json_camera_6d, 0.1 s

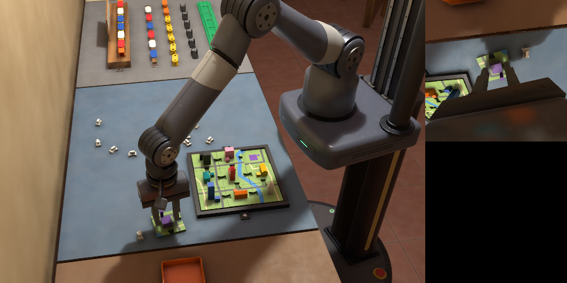R -110 181 1159, 1 77 64, -94 22 -25, 36. Base. Camera 1768, -1 -76 -64
{"arm": {"position": [-0.110, 0.181, 1.159], "rotation": [0.336, 0.602, -0.724, -0.942, 0.221, -0.252], "gripper": 0.036}, "base": [0.000, 0.000, 0.000]}

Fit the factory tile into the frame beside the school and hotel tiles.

{"arm": {"position": [-0.111, 0.188, 1.164], "rotation": [0.336, 0.602, -0.725, -0.942, 0.221, -0.253], "gripper": 0.036}, "base": [0.000, 0.000, 0.000]}
